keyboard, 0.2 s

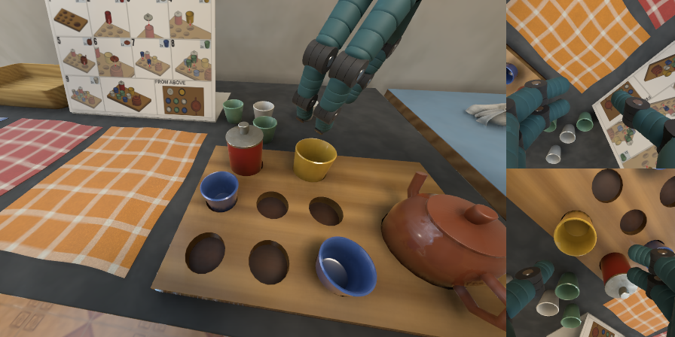R 91 80 182, -14 99 9, -71 -3 -70, 68, tips 0 -43 146, 12 42 146, -12 42 146. L -231 -45 274, 0 100 2, -61 -1 79, 38, tips 0 28 146, 12 -27 147, -12 -27 147. Base. Head 9 46. Camera 1035, 0 72 70, 100 0 0

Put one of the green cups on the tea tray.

R> a8 r4 w21 k1 e7 l1
